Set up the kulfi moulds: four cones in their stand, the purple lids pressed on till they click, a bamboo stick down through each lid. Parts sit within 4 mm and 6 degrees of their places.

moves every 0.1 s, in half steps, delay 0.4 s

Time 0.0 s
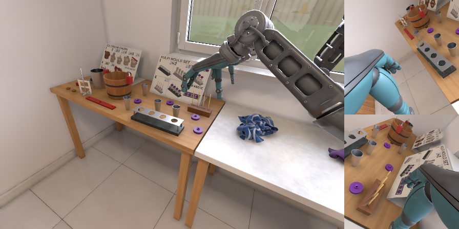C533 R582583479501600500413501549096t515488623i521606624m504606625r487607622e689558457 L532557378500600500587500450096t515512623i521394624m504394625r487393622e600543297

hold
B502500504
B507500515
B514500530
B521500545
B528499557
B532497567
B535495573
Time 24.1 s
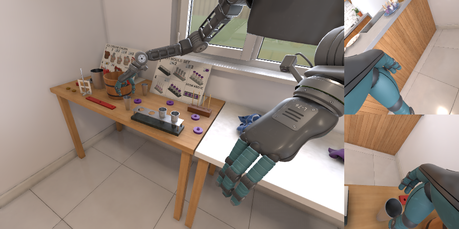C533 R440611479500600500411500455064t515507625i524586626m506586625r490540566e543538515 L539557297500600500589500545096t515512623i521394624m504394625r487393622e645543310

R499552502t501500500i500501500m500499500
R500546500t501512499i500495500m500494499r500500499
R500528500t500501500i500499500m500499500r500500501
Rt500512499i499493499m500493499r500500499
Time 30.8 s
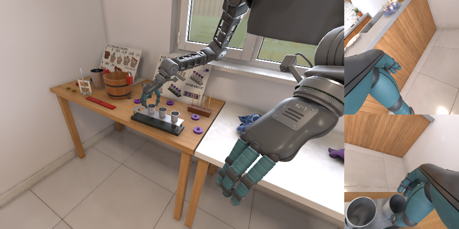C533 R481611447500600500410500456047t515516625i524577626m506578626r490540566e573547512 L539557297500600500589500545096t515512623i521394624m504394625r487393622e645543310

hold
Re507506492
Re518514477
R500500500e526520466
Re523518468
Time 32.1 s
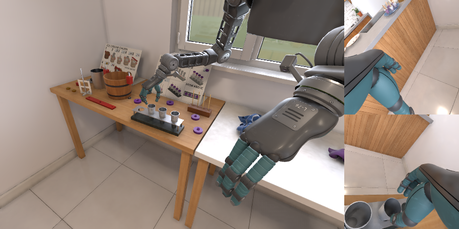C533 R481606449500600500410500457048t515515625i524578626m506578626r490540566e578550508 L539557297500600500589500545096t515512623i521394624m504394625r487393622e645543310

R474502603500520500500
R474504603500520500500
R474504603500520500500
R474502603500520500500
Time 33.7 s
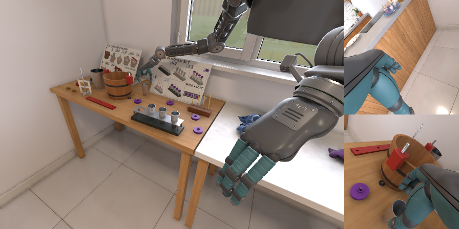C533 R461609529500600499400500509064t515507625i524586626m506586625r490540566e571538524 L539557297500600500589500545096t515512623i521394624m504394625r487393622e645543310

R501520498t500504500i500496500m500496500
R499538497t501512499i499495500m500494499r500500499
R499546496t500503500i500497500m500497500r500500501
R499538497t501516498i499492499m500492498r500500499
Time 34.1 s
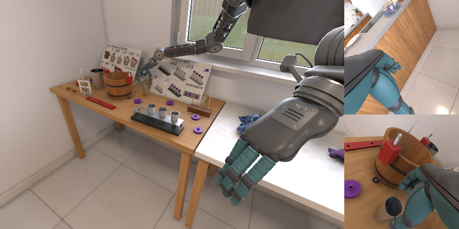C533 R459612534500600500401500513064t515507625i524586626m506586625r490540566e570539523 L539557297500600500589500545096t515512623i521394624m504394625r487393622e645543310

R500524500t499496500i501500500m500501500r500500501
Ri500502500
hold
hold
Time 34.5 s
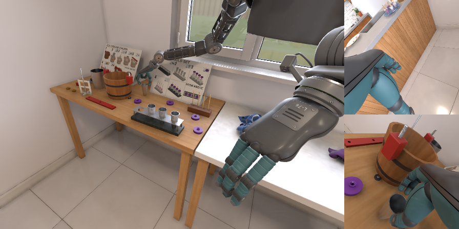C533 R459618534500600500401500513052t516515624i523582626m506582625r490540565e568540521 L539557297500600500589500545096t515512623i521394624m504394625r487393622e645543310

hold
Re501508490
Re502516482
hold
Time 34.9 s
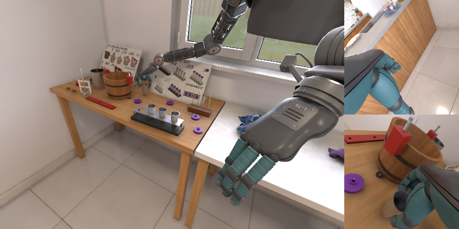C533 R459621534500600500401500513055t515512624i524582625m506582625r490540566e567541521 L539557297500600500589500545096t515512623i521394624m504394625r487393622e645543310

hold
hold
hold
hold
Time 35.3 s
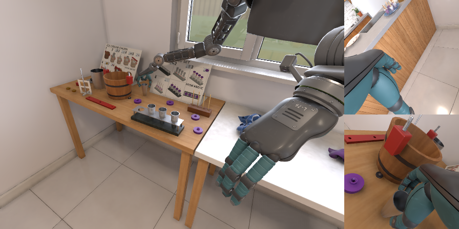C533 R459621534500600500401500513056t515511624i523583625m506583625r490540566e567542519 L539557297500600500589500545096t515512623i521394624m504394625r487393622e645543310

Rt500506500i500492500m500492500
Ri500489500m500490500
Ri500495500m500495500
Rt500504500i500496500m500496500
Rt500504500
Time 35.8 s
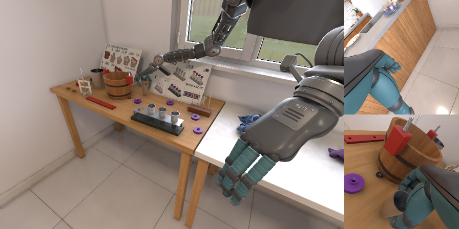C533 R459621534500600500401500513056t515511624i523582625m506582625r490540566e567543518 L539557297500600500589500545096t515512623i521394624m504394625r487393622e645543310

hold
Rt501506499i500497499m500498499r500500499
Rt502520496i499490498m500491498r500500497
Rt503532490i498484496m500485495
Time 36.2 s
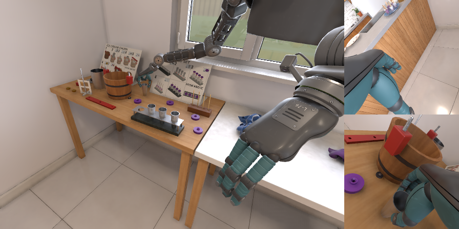C533 R459621534500600500401500513041t515518624i523574626m506574625r490540566e567543518 L539557297500600500589500545096t515512623i521394624m504394625r487393622e645543310

Rt503530491r500500497
Rt502527492r500500497
Rt501521495i499488498m500489497r500500497
R500492500t501515497i500491499m500491498r500500497
R500472500500498500500t500511498i500493499m500494499r500501497
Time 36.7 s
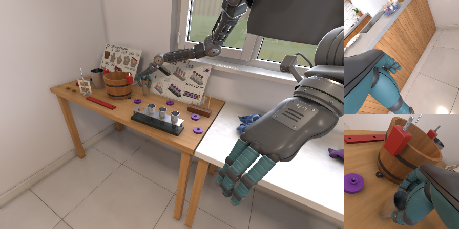C533 R459621534500600500401500513035t515522624i523571625m506572625r490540564e567543518 L539557297500600500589500545096t515512623i521394624m504394625r487393622e645543310

R501446496500496500500t500507499i499495499m500495499
R501422484500492500500t500506499i499496499m500497499r500501498
R504414463500488500500t500504499i499497499r500501499
R504428436500486500500t500504499i500498499m500498499r500501500
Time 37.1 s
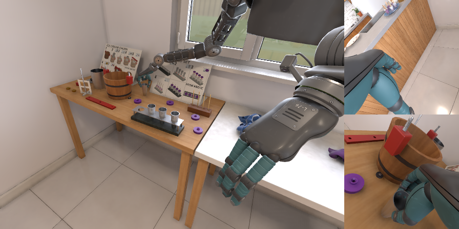C533 R459620534500600500401500513035t515521624i524571626m506572625r490540560e567543518 L539557297500600500589500545096t515512623i521394624m504394625r487393622e645543310

R506450411500486500500t500503500i500499500m500498500r500500502
R508476395500486500500t501507500i500498500m500497500
R509492391500486500500t501512498i499495499m500495499r500500501
R510500389498484499500t501513498i499494499m500494498r500501499
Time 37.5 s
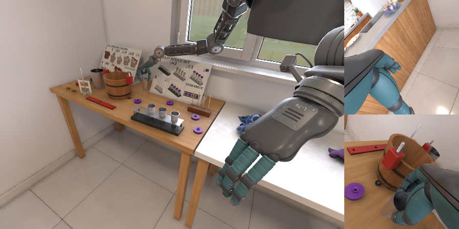C533 R459608531500600500400500509037t515520624i524571625m506572625r490541558e572539523 L539557297500600500589500545096t515512623i521394624m504394625r487393622e645543310

R508502389498484499500t501509498i499495499m500495498r500501498
R508502389500486500500t500506499i500497500m500497499r500501498
R508502389500486500500t500504499r500500499
R508500389498486499500t500503500i500498500m500498500r500499501
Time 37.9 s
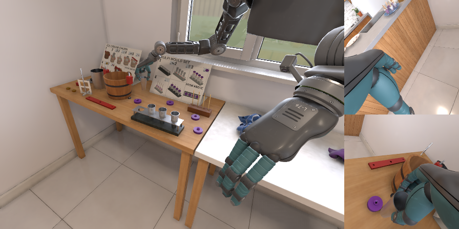C533 R461599510500600501400500497037t515520625i524571625m506572626r490541559e574541521 L539557297501600500589500545096t515512623i521394624m504394625r487393622e645543310

R507500391498486499500r500499502
R507502391500486500500t500503500i500499500m500499500r500499503
R508506395500486500500r500499503
R506510411500488500500t501502499r500499503
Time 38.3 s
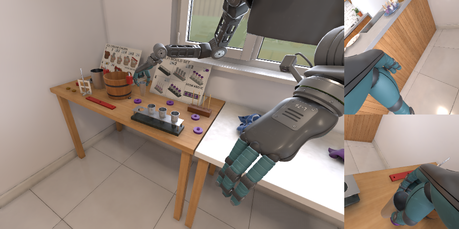C533 R463600487500600500401500487037t515520624i524571626m506572625r490543557e573546515 L539557297501600500589500545096t515512623i521394624m504394625r487393622e644543310

R506512439
R504508470498496499500r500500502
Rt500503500
R499500502500500500500t500508499i499497499m500497499r500501500
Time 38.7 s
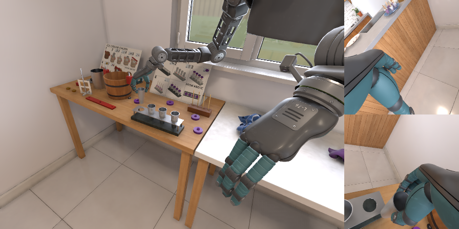C533 R464600464500600500403500477038t515519625i524571626m506572626r490541560e570550507 L539557297501600500589500545096t515512623i521394624m504394625r487393622e644543310

Rt500510499i499496499m500496499r500500497
Rt500508499r500500497
R500506500r500500497
R498522499t500506499r500501498
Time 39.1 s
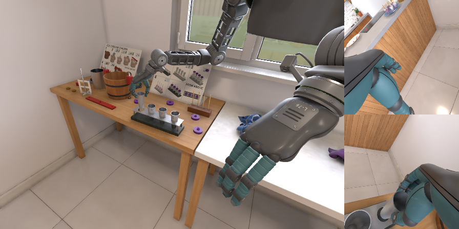C533 R465602456500600500404500473038t515519624i524571626m506572626r490541563e569552504 L539557297500600500589500545096t515512623i521394624m504394625r487393622e645543310

R497538497t500505499i500497499m500497499
R499548497t500504500
R501548498r500500501
R500544500t500508499m500496499
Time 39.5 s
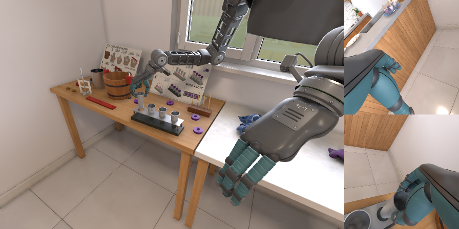C533 R465603456500600500404500474037t515520624i524571626m506572625r490541560e569552504 L539557297500600500589500545096t515512623i521394624m504394625r487393622e645543310

R498534499t501509499i499497500r499500500
R498518499t501507499m500497499r500500499
Rt500506499i499498500
Rt500504499m500498499
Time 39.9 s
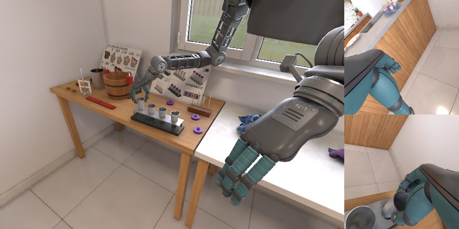C533 R465612456500600500404500474037t515519625i524570625m506572625r490542559e569553501 L539557297500600500589500545096t515512623i521394624m504394625r487393622e645543310

Rr500500501
Rt500503500i500499500m500499500
Rt500501500r500500501
Rt500499500i500502500m500501500r500500499
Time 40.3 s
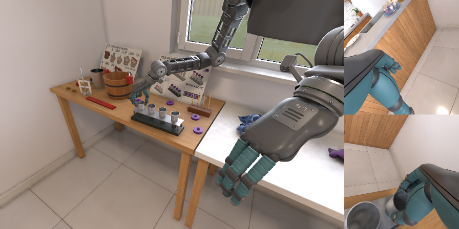C533 R465616456500600500404500474037t515520625i524571626m506572625r490542559e568553500 L539557297500600500589500545096t515512623i521394624m504394625r487393622e645543310

Rt500497500i500504500m500504500r500500499
Rt500494500i500509500m500507500r500499500
Rt500484500i500518500m500517500r500499504
Rt500487500r500499505
